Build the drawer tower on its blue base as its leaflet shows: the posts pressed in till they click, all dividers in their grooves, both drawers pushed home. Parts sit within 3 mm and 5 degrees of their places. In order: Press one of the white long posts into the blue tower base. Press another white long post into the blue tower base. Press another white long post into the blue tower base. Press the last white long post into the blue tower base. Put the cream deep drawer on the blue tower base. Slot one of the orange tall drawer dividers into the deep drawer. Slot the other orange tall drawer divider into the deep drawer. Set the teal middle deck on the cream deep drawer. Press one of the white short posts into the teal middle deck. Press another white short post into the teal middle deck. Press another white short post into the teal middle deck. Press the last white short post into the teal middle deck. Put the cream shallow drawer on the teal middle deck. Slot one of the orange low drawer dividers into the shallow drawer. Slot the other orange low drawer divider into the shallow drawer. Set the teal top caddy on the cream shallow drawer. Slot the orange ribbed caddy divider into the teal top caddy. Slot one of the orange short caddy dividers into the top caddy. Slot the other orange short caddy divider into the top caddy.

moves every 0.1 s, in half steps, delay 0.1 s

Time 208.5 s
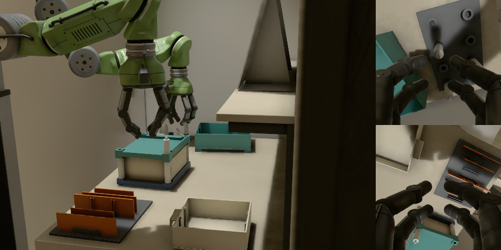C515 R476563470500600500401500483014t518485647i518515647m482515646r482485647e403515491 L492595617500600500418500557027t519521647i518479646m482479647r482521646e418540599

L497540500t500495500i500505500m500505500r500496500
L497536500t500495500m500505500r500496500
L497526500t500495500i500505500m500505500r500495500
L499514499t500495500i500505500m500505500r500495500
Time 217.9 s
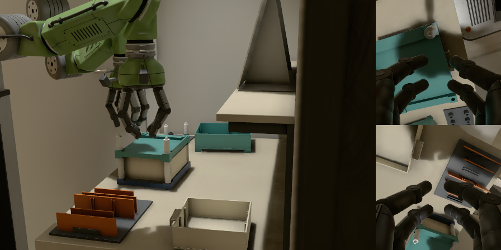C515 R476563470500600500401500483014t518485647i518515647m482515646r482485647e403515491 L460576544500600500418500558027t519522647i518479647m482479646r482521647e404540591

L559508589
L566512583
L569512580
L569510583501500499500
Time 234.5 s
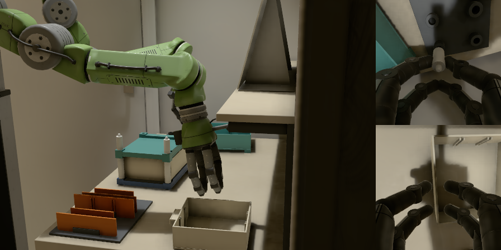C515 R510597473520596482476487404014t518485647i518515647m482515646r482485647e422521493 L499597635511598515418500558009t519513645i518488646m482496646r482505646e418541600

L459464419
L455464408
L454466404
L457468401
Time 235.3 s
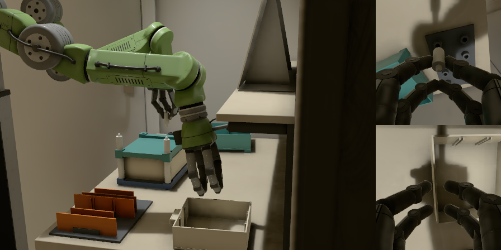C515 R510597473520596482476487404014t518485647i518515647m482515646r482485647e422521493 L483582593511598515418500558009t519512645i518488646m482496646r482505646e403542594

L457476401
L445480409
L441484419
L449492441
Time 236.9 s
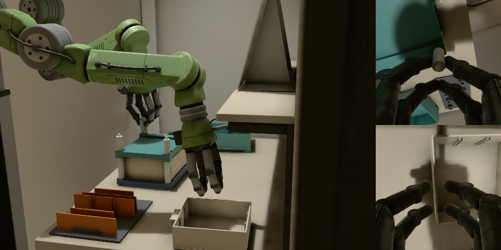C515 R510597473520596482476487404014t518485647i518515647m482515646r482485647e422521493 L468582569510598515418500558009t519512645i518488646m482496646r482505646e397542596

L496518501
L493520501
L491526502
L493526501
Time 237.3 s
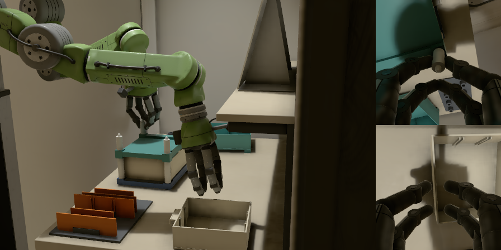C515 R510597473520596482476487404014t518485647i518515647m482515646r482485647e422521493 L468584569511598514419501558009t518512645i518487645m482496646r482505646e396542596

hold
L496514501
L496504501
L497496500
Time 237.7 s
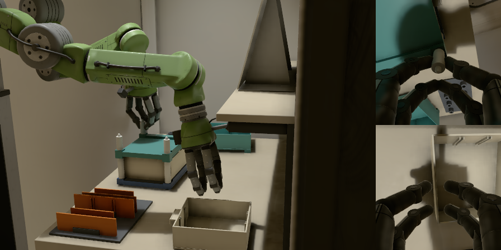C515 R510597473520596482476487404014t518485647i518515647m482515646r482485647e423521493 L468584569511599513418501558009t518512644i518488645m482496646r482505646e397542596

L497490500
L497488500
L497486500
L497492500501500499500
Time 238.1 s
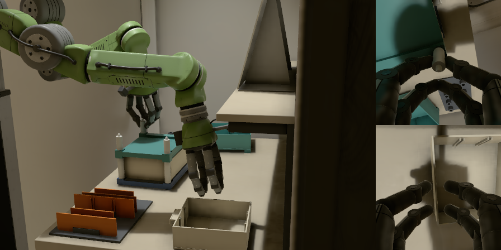C515 R510597473520596482476487404014t518485647i518515647m482515646r482485647e422521493 L468583569510598514418500558009t519513645i518488645m482496646r482505646e397542596

hold
hold
hold
hold
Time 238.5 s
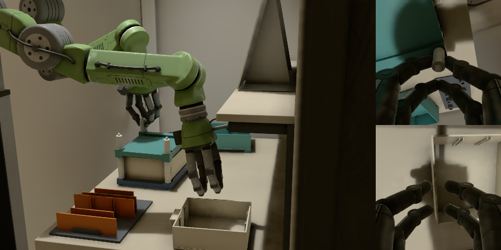C515 R510597473520596482476487404014t518485647i518515647m482515646r482485647e422521493 L468582569511598515418500558009t519512645i518488645m482496646r482505646e397542596

L497498500
R497506500 L497500500
R497520500 L497504500
R499530501 L499506501t500487495i500520491m500521489r500479489
R499534501 Lt500499500i500501500m500501500r500499500
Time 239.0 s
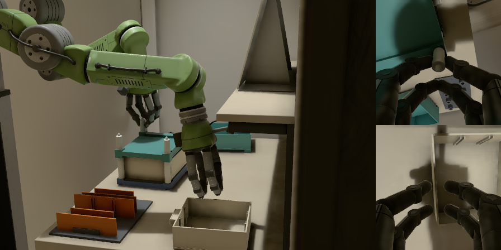C515 R510601473520596482476487404014t518485647i518515647m482515646r482485647e423521493 L468583569511598515418500558009t519513645i518487646m482495646r482505646e397542596

R497530500t500505500i500495500m500495500r500505500 Lt500501500i500499500m500499500r500501500
R497522500 Lt500501499i500499499m500499499r500501499
R497512500t500505500i500495500m500495500r500505500 Lt500501499i500499499m500499499r500501499
Rt500505500i500495500m500495500r500505500 Lt500502499i500498499m500498499r500502499
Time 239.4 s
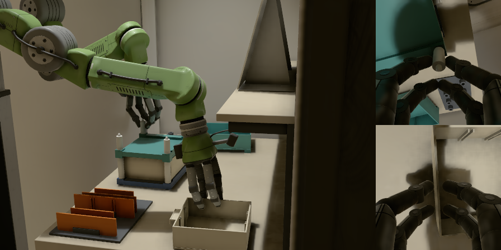C515 R510606473520596482476487404006t518489647i518511647m482511647r482489647e424522493 L468583569511598515418500558014t519515645i518485646m482493646r482507646e397542596

Rt500505500i500495500m500495500r500505500 L497492500t500508500i500492500m500489500r500511500
Rt500501500i500495500m500495500r500506500 L497482500t500509501i500493501m500486500r500513500
Rt500505498i500493497m500493497r500507497 L499472499t500505502i500496502r500511501
Rt500516492i500478488m500479488r500521488 L499464499t500500501i500499501
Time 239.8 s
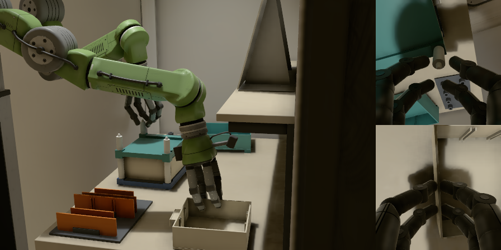C515 R510606473520596482476487404000t518492647i518508647m482508647r482492648e424522493 L468580569511598515418500558030t519524646i518478646m482481646r482519646e397541596

Rt500525485i500466477m500467477r500534477 L511462501t500496500i500504500m500503500r500497500
Rt500527483i500464474m500464474r500536474 L537464502500504503500t500495500i500505500m500504501r500495500
Rt500525484 L562472515498508504500t500496500i500505500
Ri500464474m500465475 L578484532498514504500t500496500m500503500
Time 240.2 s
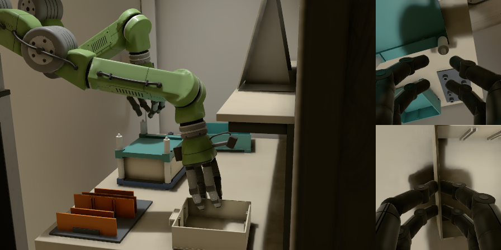C515 R510606473520596482476487404000t518494646i518507646m482506646r482494646e424522493 L475573570509599514420499560021t519519646i518482647m482483647r482516647e405539592

L582492552498518504500i500504499m500505499r500496499
L574498568497518506500t500492497i500513495m500514495r500487495
L558504580496520504500t500499500i500502500m500502500r500499500
L538508590496520504500i500497501m500496501r500504501
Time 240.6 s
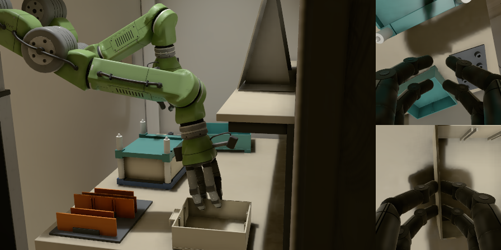C515 R510606473520596482476487404000t518494646i518507646m482506646r482494646e424522493 L490572581507599511428497569007t519513645i518490644m482491644r482509644e416537591

L518512597496522504500
Re504500499 L499514600496524504500t500501501r500504501e499492523
L493520600496526504500
L502524598495528507500
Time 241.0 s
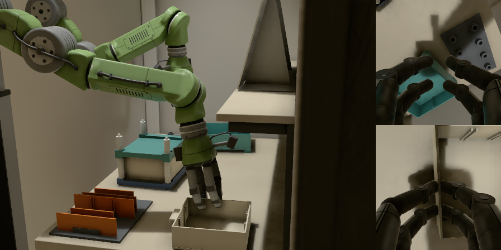C515 R510606473520596482476487404000t518494646i518507646m482506646r482494646e424522493 L493576604504600505443498582015t519516647i518485646m482485646r482515646e417536596

L516528593495526507500
L530528584496524504500
L530526567497520503500
L522520545499512501500
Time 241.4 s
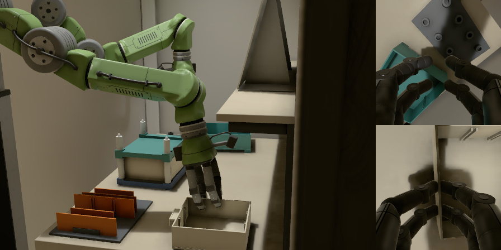C515 R510606473520596482476487404000t518494646i518507646m482506646r482494646e424522493 L499582621500600500458500591015t519516647i518485646m482485646r482515646e425534602

R497498500 L510512523500506500500
L502504509
hold
L497498497
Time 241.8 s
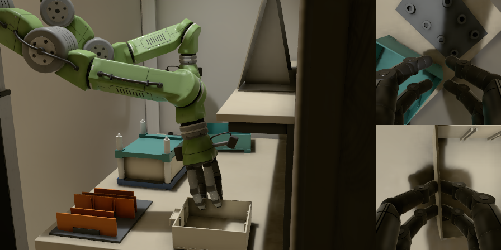C515 R510606473520596482476487404000t518494646i518507646m482507646r482494646e424522493 L500584625499600499461500592015t519516647i518485646m482485646r482515646e427534603

hold
hold
R497490500
R497482500
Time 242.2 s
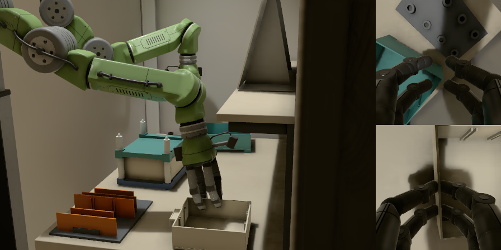C515 R510606473520596482476487404000t518494646i518507646m482506646r482494646e424522493 L500584625500600500461500592015t519516647i518485646m482485646r482515646e427534603

R497470500
R496460501
R478454517
R457454536
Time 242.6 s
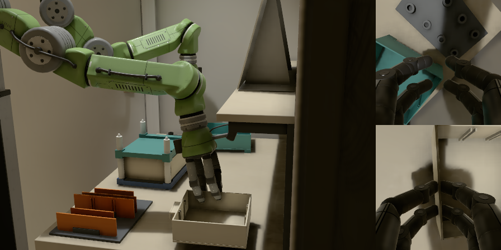C515 R509598474521596482476487404000t518494646i518507646m482507646r482494646e420523494 L500584625500600500461500592015t519516647i518485646m482485646r482515646e427534603

R448446555499502501500
R447438569497502503500
R452436578496502501500
R455436581497504503500
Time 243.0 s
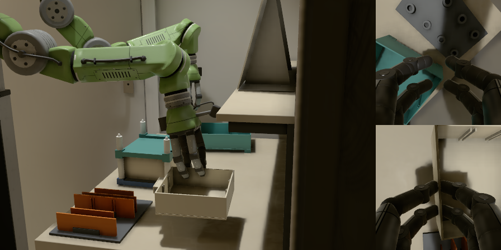C515 R499588486520596481475486404000t518494646i518507646m482507646r482494646e408524499 L500584625500600500461500592015t519516647i518485646m482485646r482515646e427534603

R458436581497504503500t500524485i500463473r500534476
R460438584497504503500
R459440586497504503500
R460440587497504503500
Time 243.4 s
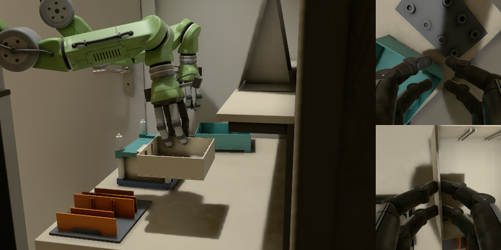C515 R491575503519596479473484405000t518494646i518507646m482507646r482494646e402521504 L500584625500600500461500592015t519516647i518485646m482485646r482515646e427534603

R461442589496502504500
R461444591496502504500
R463448593496504501500
R465450596496504501500
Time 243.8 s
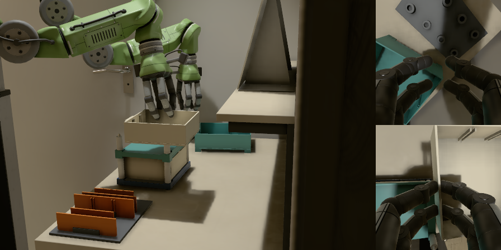C515 R482561525518595475471481406000t518494646i518507646m482507646r482494646e401517510 L500584625500600500461500592015t519516647i518485646m482485646r482515646e427534603

R467454597497504503500
R468462602497504503500e516454545 Le501502501
R472478603496504501500
R476498602496504501500
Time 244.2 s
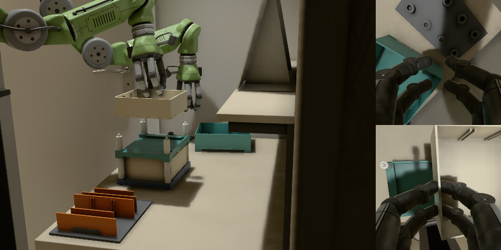C515 R476554543517595473469479407000t518494646i518507646m482507646r482494646e404509519 L500584625500600500461500592015t519516647i518485646m482485646r482515646e427534603

R491534583497502503500
R504562558499502501500
R508566527
R508548506
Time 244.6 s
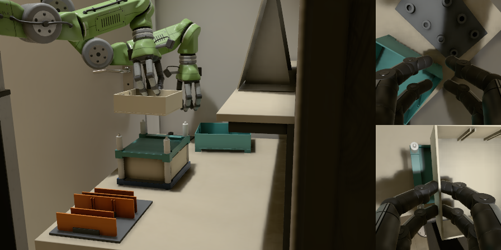C515 R475564560515594469467475409000t518494646i518507646m482507646r482494646e408511527 L500584625500600500461500592015t519516647i518485646m482485646r482515646e427534603

R503526497
hold
hold
hold
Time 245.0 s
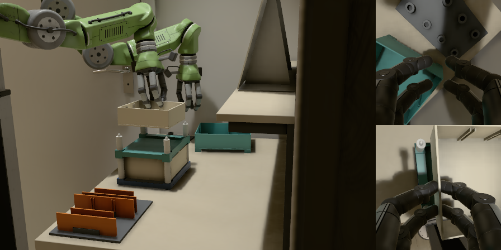C515 R476568560515594470467476409000t518494646i518507646m482507646r482494646e408513527 L500584625500600500461500592015t519516647i518485646m482485646r482515646e427534603

R494504500506498497500 Le504510502
R492510500510498496500
R490524498510500496500
R494534497507500496500
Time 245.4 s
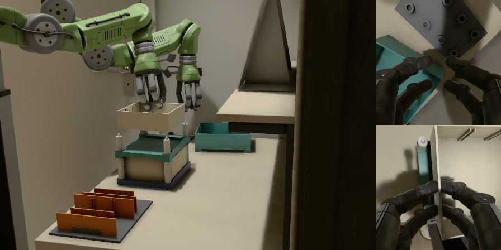C515 R475570560517596476467482407000t518494646i518507646m482507646r482494646e406517525 L500584625500600500461500592015t519516647i518485646m482485646r482515646e428536603

R494546497504500499500
R497544497
R499528499
hold
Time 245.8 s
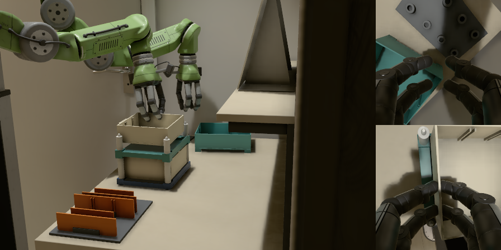C515 R475579560517596478467484407000t518494646i518507646m482507646r482494646e405521524 L500584625500600500461500592015t519516647i518485646m482485646r482515646e428536603

hold
hold
hold
hold
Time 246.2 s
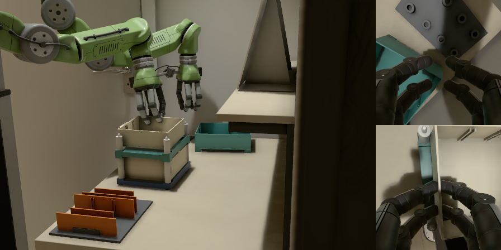C515 R475579560518596478467485407000t518494646i518507646m482507646r482494646e405521523 L500584625500600500461500592015t519516647i518485646m482485646r482515646e428536603

hold
R496498498i500463471m500464474r500534477
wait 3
R497502497
R497508497
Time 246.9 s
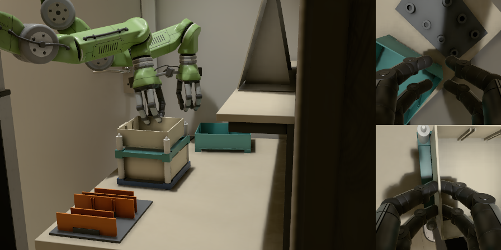C515 R475580560518596478467485407000t518494646i518507646m482507646r482494646e405521523 L500584625500600500461500592015t519516647i518485646m482485646r482515646e428536603

R499506496
R497502494
R497504497499500499500
R497510500497500500500
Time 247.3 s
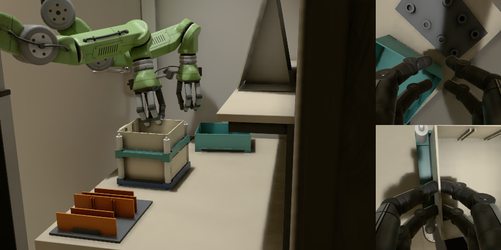C515 R475581559518596478467484407000t518494646i518507646m482506646r482494646e404522523 L500584625500600500461500592015t519516647i518485646m482485646r482515646e428536603

R499514501496500501500
R501514501496500501500
R504510499496500501500
R507502496
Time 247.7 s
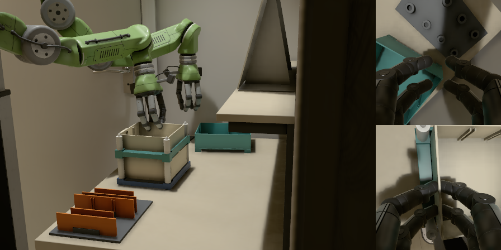C515 R476584560517595475467481407000t518494646i518507646m482507646r482494646e406522525 L500584625500600500461500592015t519516647i518485646m482485646r482515646e428536603

hold
R500498497
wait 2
R499500499t500512494i500479488m500480489r500518491
Rt500499500i500499500m500499500r500501500
Ri500501500m500501500r500499500
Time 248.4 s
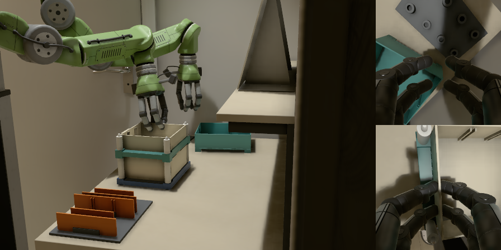C515 R476584559517595475467481407000t518494646i518508646m482507646r482493646e407522525 L500584625500600500461500592015t519516647i518485646m482485646r482515646e428536603

Rt500499500i500501500m500501500r500499500
Rt500498499i500501499m500501499r500499499
Rt500498500i500501500m500502500r500498500
R499500499501500499500t500493500i500506500m500506500r500493500
Rt500494501r500492500
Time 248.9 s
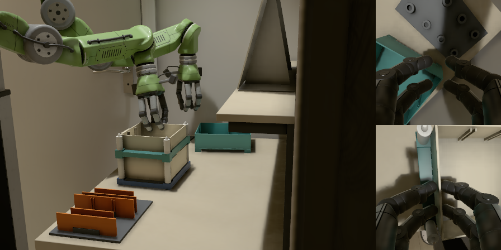C515 R477584559517595475467481407004t518491646i518510646m482510646r482491646e407522525 L500584625500600500461500592015t519516647i518485646m482485646r482515646e428536603

R496498498r500495501
hold
R497494500
R497488500t500499500
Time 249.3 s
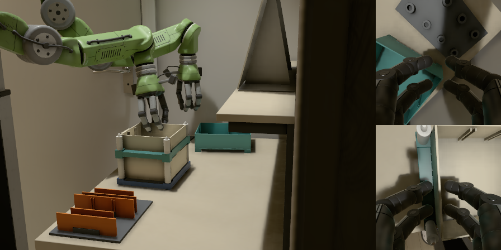C515 R476584559517595475467482407014t518485646i518515647m482515646r482484647e407522525 L500584625500600500461500592015t519516647i518485646m482485646r482515646e428536603

R499478499
R499468499
R496456490t500502500i500497499m500497499r500504499
R491444475501500501500t500506498i500491497m500492497r500509497
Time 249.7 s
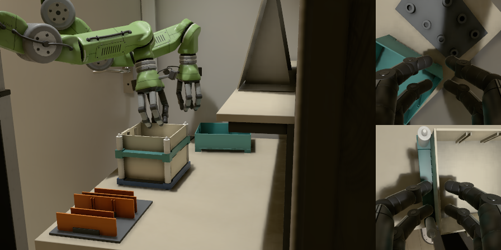C515 R476579559517595475467482407015t518484646i518516647m482515646r482485647e406520524 L500584625500600500461500592015t519516647i518485646m482485646r482515646e428536603

R486446448504500502500t500501500i500498500m500498500r500503499
R476462417507500505500i500502501m500502501r500498501
R470482395508498506500
R469498388508498506500r500497501
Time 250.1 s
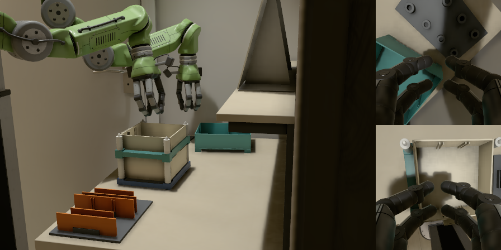C515 R472570544515597481469486406011t518486646i518513646m482513646r482487646e399520514 L500584625500600500461500592015t519516647i518485646m482485646r482515646e428536603

R471510387508498506500
R472518388508498506500
R473524390510500505500
R473528390510500505500
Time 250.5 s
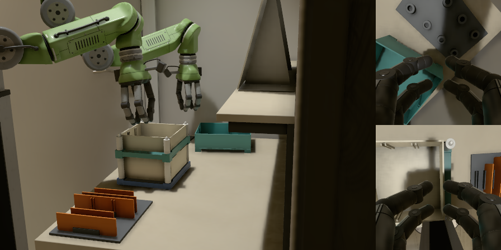C515 R467572523512598487470492405012t518486646i518514646m482514646r482486647e387523502 L500584625500600500461500592015t519516647i518485646m482485646r482515646e428536603

R477530391508498506500
R485532390507498505500
R493534391508498503500
R501534391508498503500
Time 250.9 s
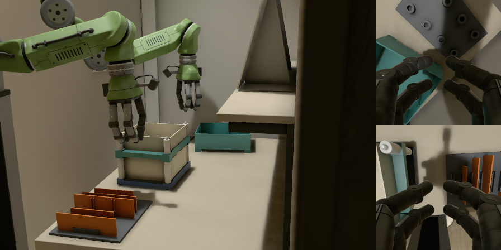C515 R464580497509600496472499404012t518486646i518514646m482514646r482486647e381525499 L500584625500600500461500592015t519516647i518485646m482485646r482515646e428536603

R504534391507500505500
R504534391507500505500
R491534395507498502500
R471534399507498502500
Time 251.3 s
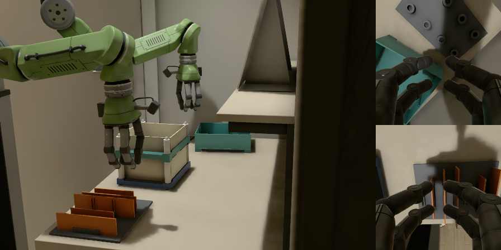C515 R465586477506600502472504404012t518486646i518514646m482514646r482486647e387526495 L500584625500600500461500592015t519516647i518485646m482485646r482515646e428536603

R451536410506498503500
R441538419506498503500
R441538437506500503500
R454532458503500503500
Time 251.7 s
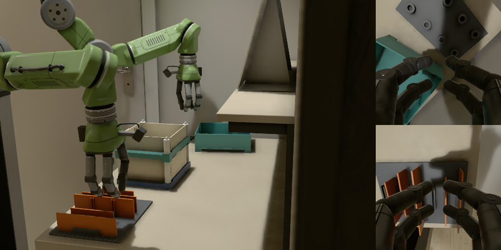C515 R453595458504600509473510404012t518486646i518514646m482514646r482486647e386527493 L500584625500600500461500592015t519516647i518485646m482485646r482515646e428536603

R473520479501500501500
R488508492
hold
R499500501
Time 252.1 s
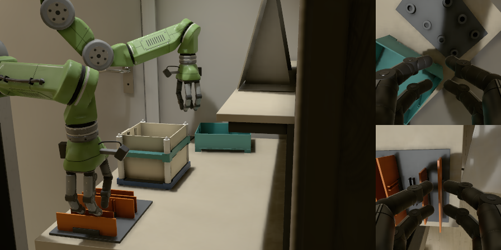C515 R450598455503599510474510404012t518486646i518514646m482514646r482486647e385527492 L500584624500600500461500592015t519516647i518485646m482485646r482515646e428536603

hold
R499508501
R499522501
R499528501
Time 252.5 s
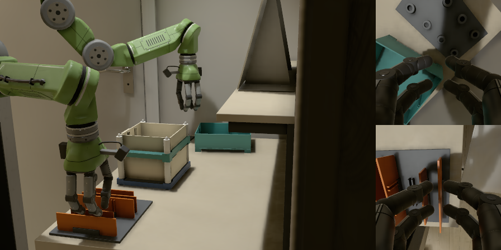C515 R450600455503599510473510404012t518486646i518514646m482514646r482486647e385528492 L500584625500600500461500592015t519516647i518485646m482485646r482515646e428536603

R500522500
R500516500t500504500i500495500m500496500r500505500
R497512500
R497510500t500504500i500495500m500496500r500505500
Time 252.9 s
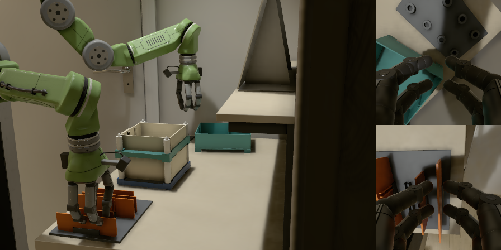C515 R450604455503599510473510404008t518488646i518512647m482512646r482488647e386529492 L500584624500600500461500592015t519516647i518485646m482485646r482515646e428536603

Rt500504500i500495500m500496500r500506500
Rt500504500i500495500m500496500r500506500
Rt500504500i500499500m500495500r500502500
Rt500504498i500492496m500493497r500509496
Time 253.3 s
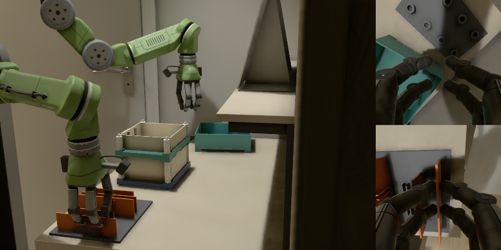C515 R450605455503599510473510404001t518492647i518509647m482509647r482492648e386529492 L500584625500600500461500592015t519516647i518485646m482485646r482515646e428536603

Rt500514492i500477487m500478488r500523487
Rt500523485i500465476m500467477r500535476
R499500501t500525484i500463474m500464475r500537473
hold
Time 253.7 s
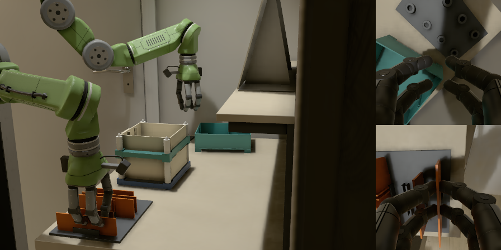C515 R450606455503600510473510404000t518494645i518507646m482507646r482494646e385530492 L500584624500600500461500592015t519516647i518485646m482485646r482515646e428536603

Rm500465476
hold
hold
R499494501
R499488501
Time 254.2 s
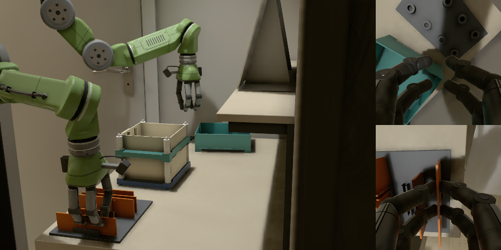C515 R450605455503600509473510404000t518494645i518507646m482507646r482494646e385529492 L500584624500600500461500592015t519516647i518485646m482485646r482515646e428536603

R499480501
R500472503
R506460503
R515446508
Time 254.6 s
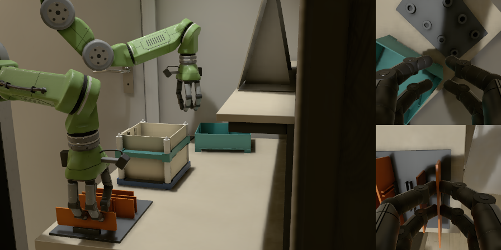C515 R451600456503600509473510404000t518494645i518507646m482507646r482494646e385528493 L500584624500600500461500592015t519516647i518485646m482485646r482515646e428536603

R531432523
R545426541499500501500
R551430556
R552440569499500501500
